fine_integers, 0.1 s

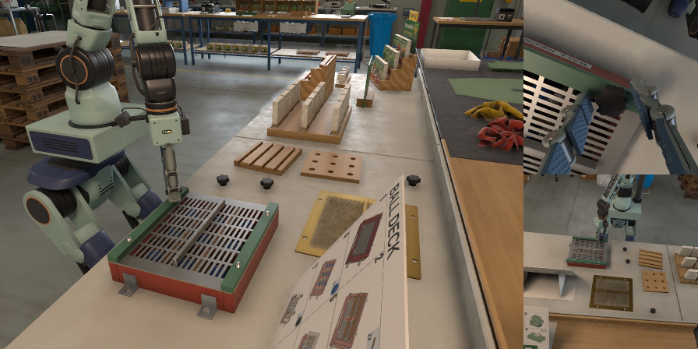R 341 -145 88, 0 0 -100, -62 78 0, 48. Base. Camera 767 -767 500, -28 84 -46, 95 32 0
34108,-14518,8827,-10391,29625,-16,4790,0,0,0

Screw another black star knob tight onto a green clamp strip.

34108,-14518,9927,-10407,29624,-16,4791,6,5,1
